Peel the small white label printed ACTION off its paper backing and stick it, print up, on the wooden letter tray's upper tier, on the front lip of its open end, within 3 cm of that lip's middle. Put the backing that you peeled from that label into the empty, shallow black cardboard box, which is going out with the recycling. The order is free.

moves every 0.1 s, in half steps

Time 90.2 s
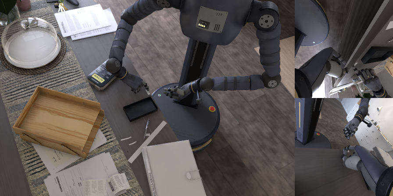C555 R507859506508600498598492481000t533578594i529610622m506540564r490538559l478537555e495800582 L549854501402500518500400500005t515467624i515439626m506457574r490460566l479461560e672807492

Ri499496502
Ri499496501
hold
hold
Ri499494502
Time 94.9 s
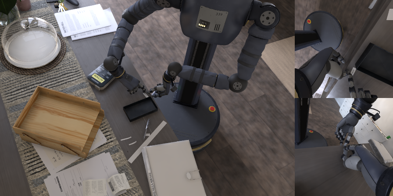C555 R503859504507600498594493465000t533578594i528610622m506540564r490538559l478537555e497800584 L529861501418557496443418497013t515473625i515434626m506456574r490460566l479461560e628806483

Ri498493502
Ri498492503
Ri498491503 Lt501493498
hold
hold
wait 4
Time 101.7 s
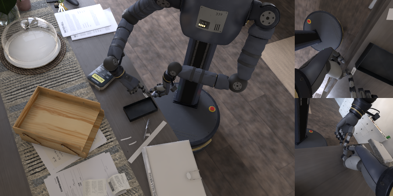C555 R503859504507600498593493465000t533578594i529610622m506540564r490538559l478537555e497800583 L529861501418557496443418497012t515472624i515434626m506456574r490460566l479461560e628806483

Ri498492502
Lt500494499i500501500
R500504504500504504500i499494502 L504502500500502500500t500497499i500502499
R500492509500512504500i499493502 L508498501501508503500t501492498i501508498m500500499r500500499l500500499
R501488513500522504500 L514494504501514507500m500500498r500500498l500500498
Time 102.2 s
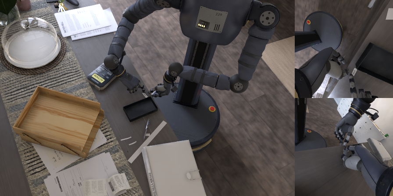C555 R503858505506600497591493460000t533578594i528605623m506540564r490538559l478537555e498800586 L530861501417555500445417499007t515470624i516439624m506456574r491460566l479461559e629806482

R505490518500530504500i499494501 L517490505501518513500i501504499m500500497r500500497l500500498
R510494517501534503500i501503499 L519490506500518515500l500500498
R510498517502536501500i501507498 L518490504501516518500t500498500i500501500
R508500517500536500500i501507498 L516494503505514519500t500497500i500502500m500500499r499499499
R506500516500536500500 L516498503504514521500t499500501i499498501m500500503r499500503l500500502
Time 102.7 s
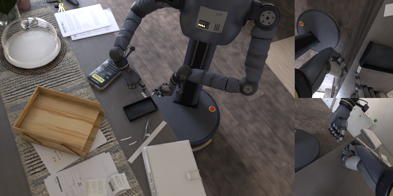C555 R505857509504600496576494435000t533578594i528609622m506540564r490538559l478537555e509798596 L534858503411544512457410505000t516464623i516442624m506456571r490460563l479461557e640805478

R509500515499536502500 L516498503504514521500t501487496i502511496m500500501r500500501l500500501
R511502514499536502500 L516498503506512522500t499504501i499495501m500500503r500500502l500500502
R514502513500536500500 L516498503506512522500t500496499i500503499m500500499r500500499l501500500
R514504513500536500500 L516500503505512519500t499508503i498493503m500500501r500500501l500500501
R514506513500536500500 L514498502505514519500r500500501
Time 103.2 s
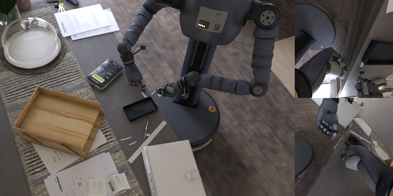C555 R508857513502600495547495412000t533578594i528610622m506540564r490538559l478537555e525797604 L539857504406523526477403505000t515463624i516441625m506457573r490460565l479461559e651803475

R515506511500536500500e554488521 L514498504505514519500l500500501
R512510507500532500500e534484522 L513500501504510517500
R510514507500522500500e520488515 L508500501503508512500t500501500
R505512504500510500500e510494507 L504500500501504507500
Ri500499500e504498502
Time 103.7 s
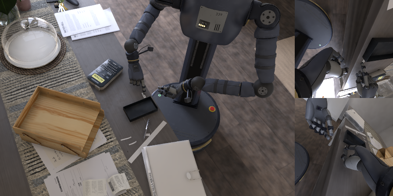C555 R511859515502600494528494404000t533578594i529612621m506540564r490538559l478537555e534794608 L541856505406511533489401503004t515467625i515438626m506457574r490460566l478461560e655801472

R500508500502500501500
Ri500497501
Ri500496501
R499500502e492498503
R499490502i500496502e483492508
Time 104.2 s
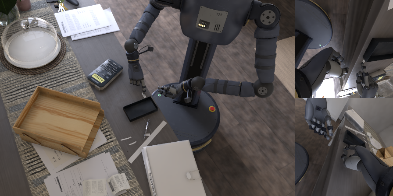C555 R511859515502600494527494404000t533578594i529611621m506540564r490538559l478537555e534794609 L541856505406511533489401503005t515467625i515438626m506457574r490460566l478461560e656801472

R495488502498502499500i500496502e484490511
R485496504492504499500i500498501e491488511
R485504504492504499500i500501500e497492507
Ri500502499e498496504
R497502501498502499500
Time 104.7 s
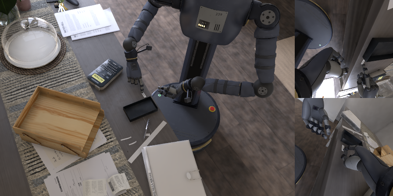C555 R508858515502599489525489404000t533578594i529609622m506540564r490538559l478537555e531792611 L541856505406511533489401503005t515467625i515438626m506457574r490460566l478461560e656801472

hold
R500500500500500500500
hold
hold
L500498504502502501500
L500498509503504503500
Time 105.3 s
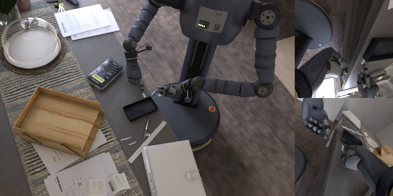C555 R508858515502599489525489404000t533578594i529610621m506540564r490538559l478537555e532792611 L541856505406511533489401503005t515467625i515438626m506457574r490460566l478461560e655801472

L501496513505506504500e500498496
L501492518507508505500e499498497
L501490522508510506500e500496496
L502488525510510507500e500496496
L501484527511512509500e500496496
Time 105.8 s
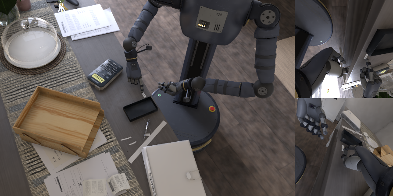C555 R508858515502599489525489404000t533578594i529610621m506540564r490538559l478537555e531792611 L541854510409505540494400498005t515467625i515438626m506457574r490460566l478461560e655800471

L500480526512510512500e498496495
L499478523513508515500e499496493
L496476518513506515500e499496493
L496474514512504516500e497494492
L494474508511500516500e497492492
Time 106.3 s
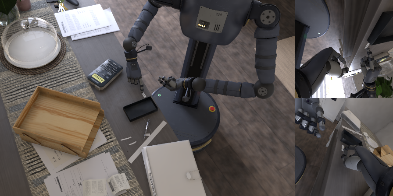C555 R508858515502599489525489404000t533578594i529610621m506540564r490538559l478537555e531792611 L541847517412487547506401485005t515467625i515438626m506457574r490460566l478461560e655799470

L494476499509496515500e497494492
L492478492507494514500e498494490
L493484486505490513500e499494493
L494490480502486510500e499494493
L496498474499484506500e500496496
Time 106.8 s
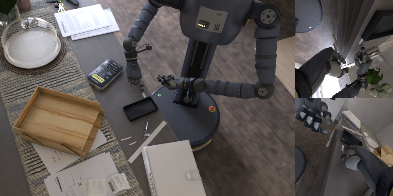C555 R508858515502599489525489404000t533578594i529610621m506540564r490538559l478537555e531792611 L539842515412475540519404481005t515467625i515438626m506457574r490460566l478461560e655797468

L498504471497484503500e500496496
L498512469495484498500e498494495
L501520468494484493500e498494495
L505526469493484490500e498496495
L510528472491486490500e499496493
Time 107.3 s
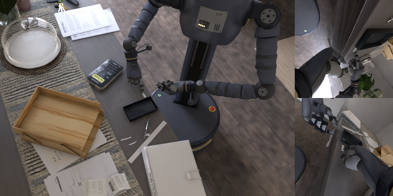C555 R508858515502599489525489404000t533578594i529610621m506540564r490538559l478537555e531792611 L539845505406478526519403488005t515467625i515438626m506457574r490460566l478461560e654796466

L513530475490488487500e499496493
L512532477491490485500e498494495
L514530482492492483500e497496497
L515528487494494484500e497496497
L513524490495496487500e498498495
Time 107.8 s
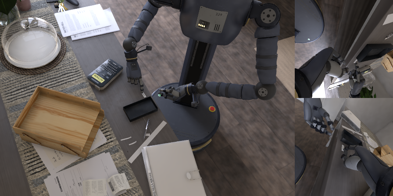C555 R508858515502599489525489404000t533578594i529610621m506540564r490538559l478537555e531792611 L542854500402493519507400497005t515467625i515438626m506457574r490460566l478461560e654795465

L510520491496498489500e497498497
L509516495497500492500e499498497
L506510496498500495500e498498499
hold
hold
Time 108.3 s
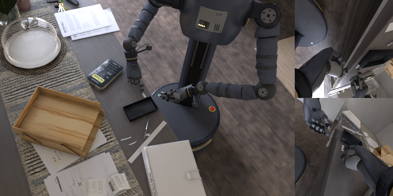C555 R508858515502599489525489404000t533578594i529610621m506540564r490538559l478537555e531792611 L544858498402499519501400500005t515467625i515438626m506457574r490460566l478461560e654794464

L500500500
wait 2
R499502502
R497504503
R497508503
R500508500
R501506498
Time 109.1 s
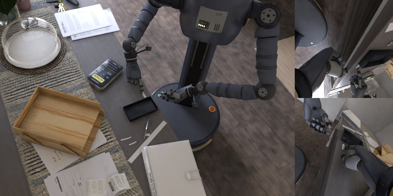C555 R508859515503599489525489404000t533578594i529610621m506540564r490538559l478537555e531792611 L544858498402499519501400500005t515467625i515438626m506457574r490460566l478461560e654794464

hold
hold
R499502502i500499501
hold
R500504500
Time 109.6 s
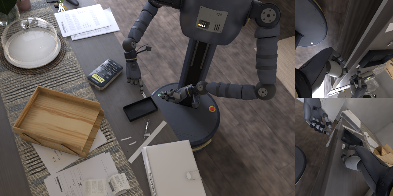C555 R508859515503599489525488404000t533578594i529611621m506540564r490538559l478537555e531792611 L544858498402499519501400500005t515467625i515438626m506457574r490460566l478461560e654794464

R495506498502496501500
R488506497502494501500
R480504496500490500500i499497501
R474504495500486500500
R473506492502484501500 L500500500
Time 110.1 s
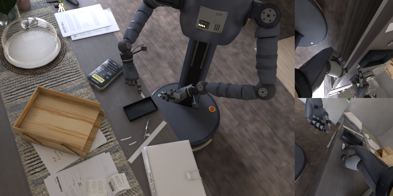C555 R504860514504599488533487406000t533578594i529612620m506540564r490538559l478537555e525792610 L544858498402499519501400500005t515467625i515438626m506457574r490460566l478461560e654794464

R474506491502484501500i499495502
R479504484502482501500
R483504479502478501500i499494502
R492506479502474501500i498494502
R499506482504472502500
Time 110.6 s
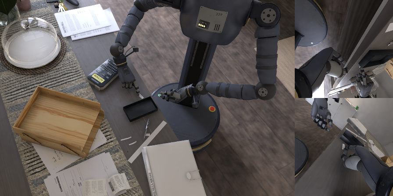C555 R500860509506599488551487415000t533578594i528611621m506540564r490538559l478537555e512794604 L544858498402499519501400500005t515467625i515438626m506457574r490460566l478461560e654794464

R507506488504470502500i499495502
R510506491504468502500
R512506492504468502500i501494502
R511506494504468502500
R512506497502466501500
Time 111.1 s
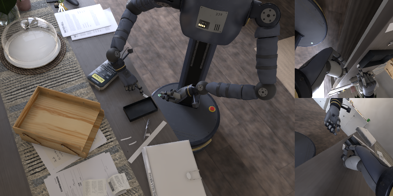C555 R502860507510599491573487433000t533578594i528610621m506540564r490538559l478537555e502794597 L544858498402499519501400500005t515467625i515438626m506457574r490460566l478461560e654794464

R512508499501466503500
R512506499503468503500i501495502
R512506499503468503500
R510506498503472503500
R507506499503480503500
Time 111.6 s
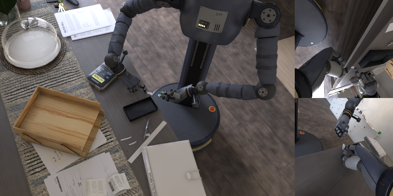C555 R505860506511599494588487454000t533578594i529610621m506540564r490538559l478537555e494794591 L544858498402499519501400500005t515467625i515438626m506457574r490460566l478461560e654794464

R504506500501488503500
hold
Ri500494502
R501506503503500503500
hold
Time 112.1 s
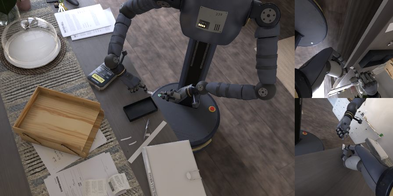C555 R506860506512599494589487457000t533578594i529610621m506540564r490538559l478537555e493794589 L544858498402499519501400500005t515467625i515438626m506457574r490460566l478461560e654794464

hold
hold
R499508502
hold
hold
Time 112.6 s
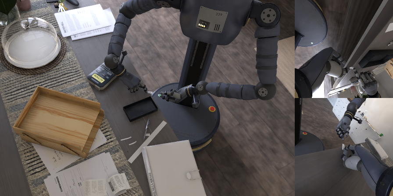C555 R506860506512599494589487457000t533578594i529610621m506540564r490538559l478537555e493794589 L544858498402499519501400500005t515467625i515438626m506457574r490460566l478461560e654794464

hold
hold
hold
hold
hold
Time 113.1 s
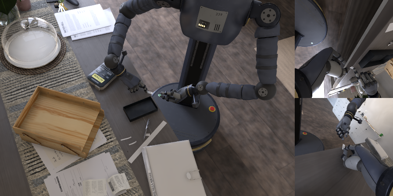C555 R506860506512599494589487457000t533578594i529610621m506540564r490538559l478537555e493794589 L544858498402499519501400500005t515467625i515438626m506457574r490460566l478461560e654794464

hold
hold
hold
R503506503 L489502504
R508506506 L476504509499502497500
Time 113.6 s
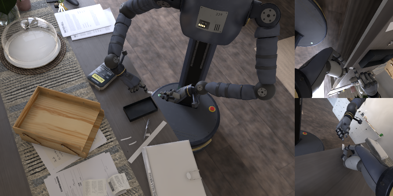C555 R506860506512599494589487457000t533578594i529609621m506540564r490538559l478537555e493794589 L543858498402499519501400500005t515467625i515438626m506457574r490460566l478461560e654795465

R510508507 L465506515499504497500
R508508506 L459508515
R505508504i500495502 L461508514500502500500
L469504511500502500500
L477500507
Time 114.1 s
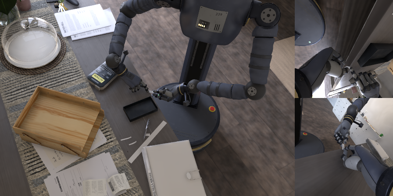C555 R507860507512599494589487457000t533578594i529610621m506540564r490538559l478537555e494794590 L533860502402500521500400500005t515467625i515438626m506457574r490460566l478461560e643796465

L481500503
R501506503 L488500501
hold
hold
hold
L502500501t500495500i501506500
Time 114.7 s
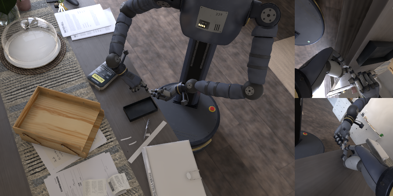C555 R508860507512599494589487457000t533578594i529610621m506540564r490538559l478537555e494794590 L531860503402500521500400500004t515467625i515439626m506457574r490460566l478461560e640796465

L503500503
Lt500495500i501507500
Lt500495500i501506500
Lt500495500i501505499
Lt500498499i500504499
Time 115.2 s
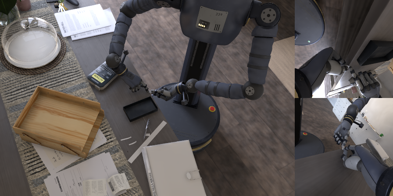C555 R508860507512599494589487457000t533578594i529610621m506540564r490538559l478537555e494794590 L532860503402500521500400500000t515461625i517449626m506457574r490460566l478461560e640796465

Lt501493497i501506497m500500499r500500499l501500499
Lt501488495i502511496m500500497r500500497l501500497
Lt501486494i502513494
Lt501487495m500500497r500500497l501500497
Lt501487495i502513494m500500497r500500497
Lm500500497l500500498
Lm500500497r500500497l500500498
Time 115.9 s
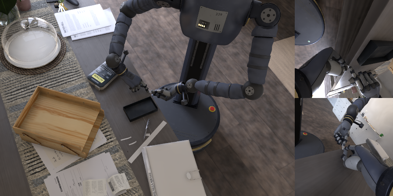C555 R508860507512599494589487457000t533578594i529610621m506540564r490538559l478537555e494794590 L532860503402500521500400500000t515460624i517449625m506456568r490460561l479461555e640796465

hold
R500504500 Lm500500497r500499497l500499498
R495488498
R491470490501498503500 Lm500500497l500499498
R501454468498488495500i499498500 Lm500499498r500499499
R512446447497480488500i500503499
